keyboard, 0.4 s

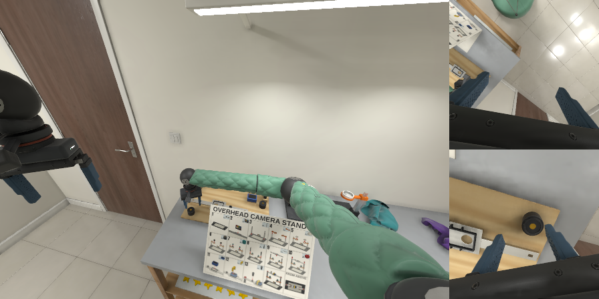R -180 712 589, 0 100 0, -96 0 -29, 67. L -367 259 252, 0 100 0, -96 0 -29, 110. Base. Camera 796, 0 50 86, 100 -1 0

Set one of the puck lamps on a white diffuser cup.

R> a14 f11 s1
